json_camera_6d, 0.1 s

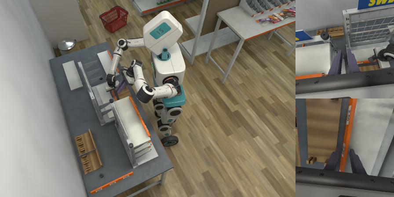R -309 -31 1973, 1 54 84, -90 36 -23, 35. L -218 -61 1575, -55 65 52, -42 -76 50, 18. Base. Camera 1709, -1 -54 -84
{"right": {"position": [-0.309, -0.031, 1.973], "rotation": [0.430, 0.757, -0.491, -0.903, 0.365, -0.228], "gripper": 0.035}, "left": {"position": [-0.218, -0.061, 1.575], "rotation": [-0.718, -0.055, -0.694, -0.423, -0.757, 0.498], "gripper": 0.018}, "base": [0.000, 0.000, 0.000]}

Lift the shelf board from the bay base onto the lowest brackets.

{"right": {"position": [-0.309, -0.025, 1.982], "rotation": [0.430, 0.757, -0.491, -0.903, 0.363, -0.231], "gripper": 0.035}, "left": {"position": [-0.218, -0.061, 1.576], "rotation": [-0.718, -0.055, -0.694, -0.423, -0.757, 0.498], "gripper": 0.018}, "base": [0.000, 0.000, 0.000]}
